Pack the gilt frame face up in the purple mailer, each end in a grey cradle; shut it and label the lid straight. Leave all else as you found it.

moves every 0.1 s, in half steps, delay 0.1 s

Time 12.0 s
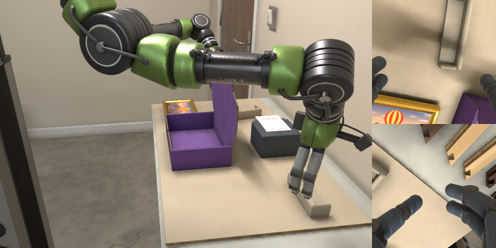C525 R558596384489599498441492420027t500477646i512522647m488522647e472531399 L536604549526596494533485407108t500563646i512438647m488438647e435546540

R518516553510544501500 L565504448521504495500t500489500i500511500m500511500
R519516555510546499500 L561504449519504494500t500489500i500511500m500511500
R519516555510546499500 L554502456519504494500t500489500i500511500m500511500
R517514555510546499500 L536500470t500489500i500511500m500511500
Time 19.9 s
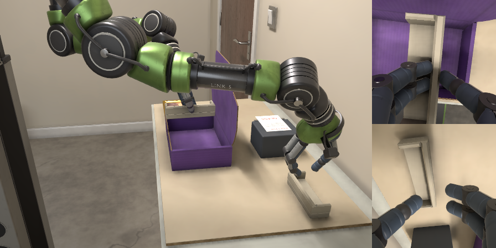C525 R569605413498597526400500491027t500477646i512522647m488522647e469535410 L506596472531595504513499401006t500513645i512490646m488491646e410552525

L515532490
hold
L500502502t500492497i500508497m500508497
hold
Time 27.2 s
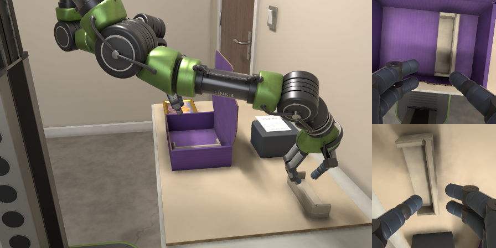C525 R571616416497597526400500490027t500477646i512522647m488522647e474537418 L496594479531595507513503401036t500527646i512474646m488474646e406553543

R495554509t500505500i500495500m500495500
R495538505498500498500t500505500i500495500m500495500
R498520504t500505500i500495500m500495500
R498508504t500505500i500495500m500495500
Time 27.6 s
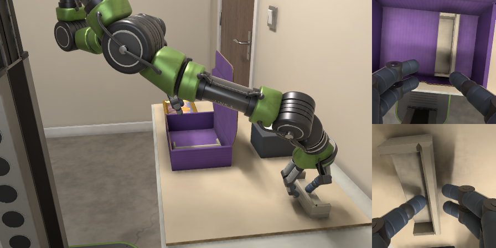C525 R570624417498597526400500490017t500483646i512517647m488517647e476536418 L496594479531595507513503401036t500527646i512474646m488474646e406553543

Rt500505500i500495500m500495500
Rt500505500i500495500m500495500
R498498502t500505500i500495500m500495500
Rt500501499i500499499m500499499
Rt500506497i500496498m500496498
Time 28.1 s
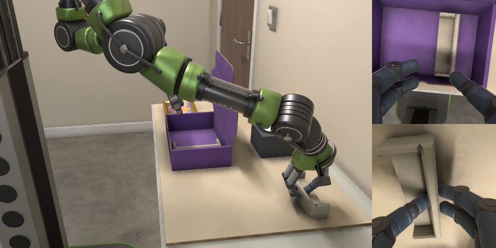C525 R570624417498597525400500490008t500487646i512513647m488512647e477536418 L495594479531595507513503401036t500527646i512474646m488474646e406553543

Rt500510495i500492496m500492496
Rt500513494i500490496m500490496
hold
hold
R498486502t500511495
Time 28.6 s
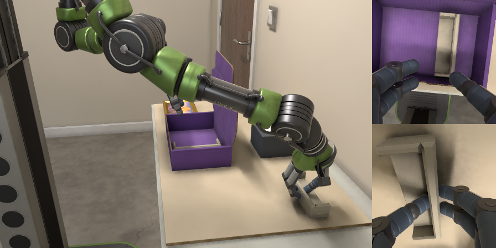C525 R571625417498597525400500490006t500489645i512512646m488512646e477535418 L496595479531595507513503401036t500527646i512474646m488474646e406553543

R496474500
R493452495
R483438490
R461434471
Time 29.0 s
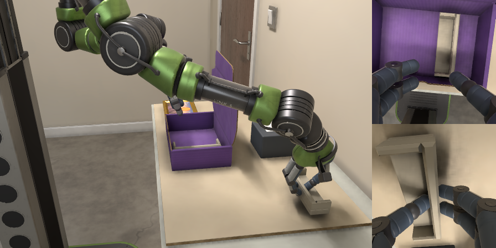C525 R570620417498597525400500490006t500489645i512512646m488512646e472538418 L496595479531595507513503401036t500527646i512474646m488474646e406553543

R436442450
R414454429
R401462419502498502500
R396466414
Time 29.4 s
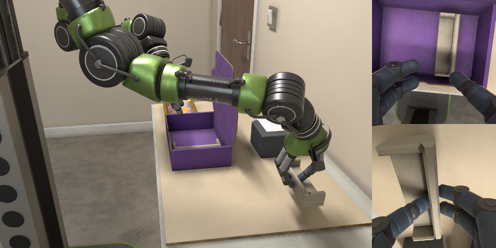C525 R559610407498597525400501490006t500489645i512512646m488512646e459545417 L495594479531595507513503401036t500527646i512474646m488474646e406553543

R394468414
R394468414500500500500
R395468418
R406470428
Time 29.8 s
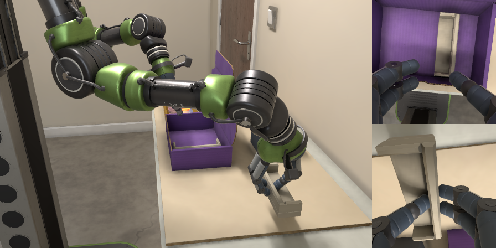C525 R541605392498597526401501490006t500489645i512512646m488512646e447549416 L496594479531595507513503401036t500527646i512474646m488474646e406553543

R423474442
R452484464
R476492483
hold
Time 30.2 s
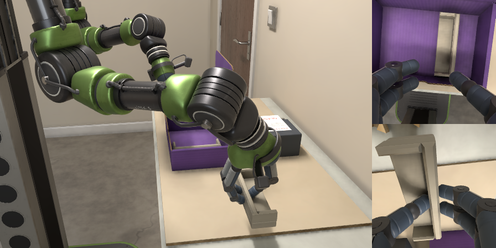C525 R529601383498597526401501490006t500489645i512512646m488512646e442550416 L495594479531595507513503401036t500527646i512474646m488474646e406553542

hold
hold
hold
hold
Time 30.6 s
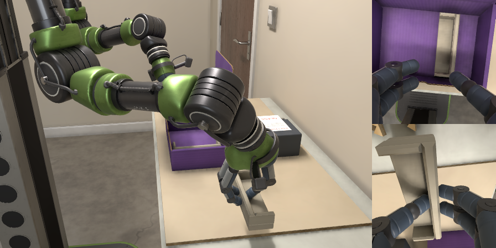C525 R529601382498597526401500490006t500489645i512512646m488512646e442550416 L496595479531595507513503401036t500527646i512474646m488474646e406553543

B497502504
B487505514
R498496504 B472510528
B459514542
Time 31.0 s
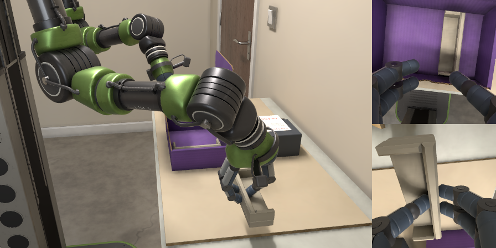C525 R529602389496596526401500485006t500489645i512512646m488512646e439550419 L491595484530595509517504402036t500527646i512474646m488474646e398553545

B450517551
B446518555
B447517553
B453515547
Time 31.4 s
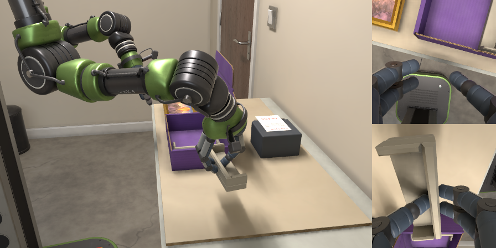C525 R516600416493597525405501470006t500489645i512512646m488512646e425550431 L463594504529595513532503405036t500527646i512474646m488474646e364553548

B464512537
B478508524
B492503510
hold
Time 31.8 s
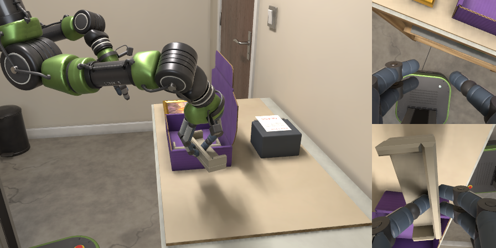C525 R509600427491597524407501463006t500489645i512512646m488512646e418550436 L450594511529595515540503408036t500527646i512474646m488474646e348553547

Rt500510496i500489496m500490496
hold
hold
hold
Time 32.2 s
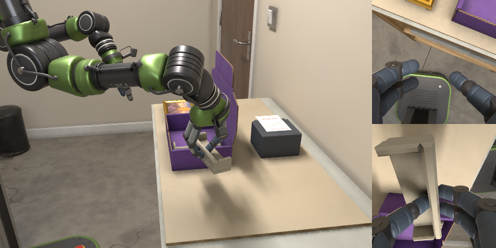C525 R512601427490597524407500463006t500488645i512512646m488512646e418550436 L453595511528595515540503408036t500527646i512474646m488474646e349553548

R497488503495494496500 L477496503 B500500500
R510484507488484493500 L464500508
R526472511478470486500 L433502515
R532462512469456480500 L401502519501498498500
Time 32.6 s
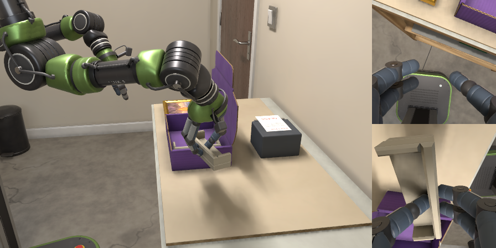C525 R513599428493598518411501455006t500488645i512511646m488512646e419550436 L447595512528595515540503408036t500527646i512474646m488474646e344552549

R530452511462446477500 L375500523
R527448509458442476500 L361498525
R524448506454440476500 L357498528
R523450503453442478500 L359498529
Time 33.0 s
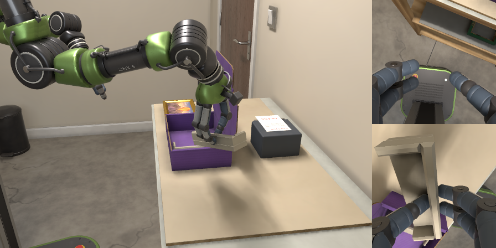C525 R519591429505600492431498428006t500488645i512511646m488512646e421550438 L425595516529594516540503409036t500527646i512474646m488474646e323546560

R522452500453442478500 L367500530499500502500
R520450500452442480500 L379500529
R520448500450442479500 L405500523499502502500
R517444501450442481500 L433498515
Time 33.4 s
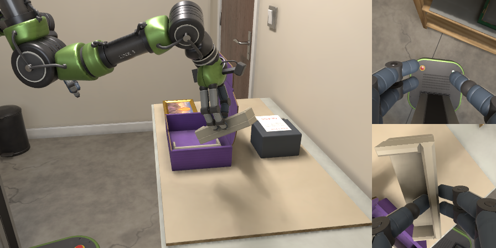C525 R523582428525592469458481411006t500488645i512511646m488512646e420550440 L404595521528595515540503408036t500527646i512474646m488474646e309535576

R517442505450442481500 L465498507
R517438512451442481500
R518436519451442483500
R519432528451442483500
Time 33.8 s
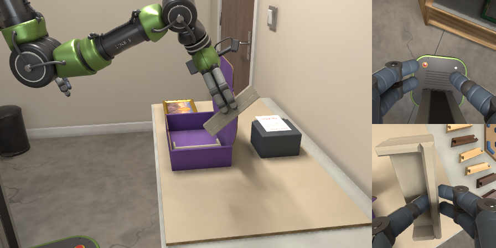C525 R527571429548576456486457411006t500488645i512511646m488512646e417551442 L399594522528595515540503408036t500527646i512474646m488474646e307532580

R519430536451440483500 L498500499
R517428546451440483500
R514428558451440483500
R512428568452438486500
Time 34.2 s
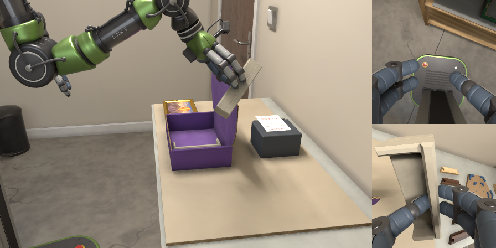C525 R531559437570557458511432427006t500488645i512511646m488512646e415551444 L399594522528595515540503408036t500527646i512474646m488474646e307533580

R510432578453438487500
R506434587453438487500
R500438598453438487500
R494444606455436487500
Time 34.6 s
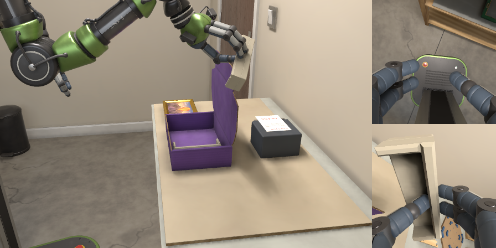C525 R533547452588540474527414457006t500488645i512511646m488512646e415551447 L399594522528595515540503408036t500527646i512474646m488474646e307533580

R489450613455436489500
R484456619456436490500
R475464624456436492500
R468470626457436493500
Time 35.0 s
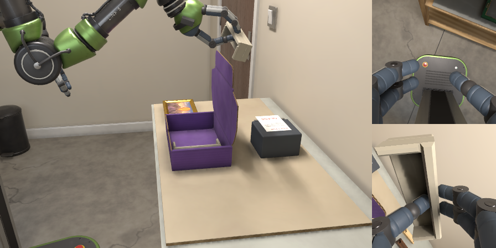C525 R531539474595531500531405493006t500488645i512511646m488512646e415551449 L399594522528595515540503408036t500527646i512474646m488474646e307533580

R462480625457436493500
R456490625458436495500
R450500622458438497500
R445510620460438498500
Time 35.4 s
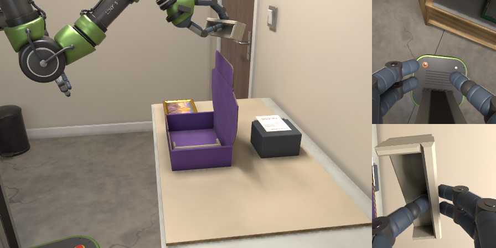C525 R524537496591532528524407529006t500488645i512511646m488512646e414551453 L399594522528595515540503408036t500527646i512474646m488474646e307533580

R440522616459440500500
R433532611458440502500
R430544603455440503500
R429554596454442506500
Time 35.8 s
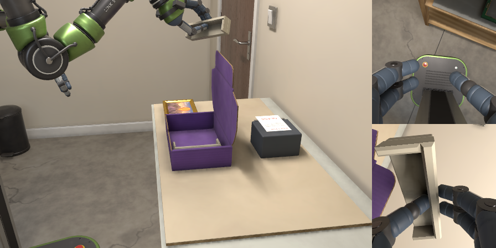C525 R513542517576542549508419557006t500488645i512511646m488512646e414550456 L399594522528595515540503408036t500527646i512474646m488474646e307533580

R427570584450444509500
R428582572450446511500
R435596551449450513500
R445608531447454517500
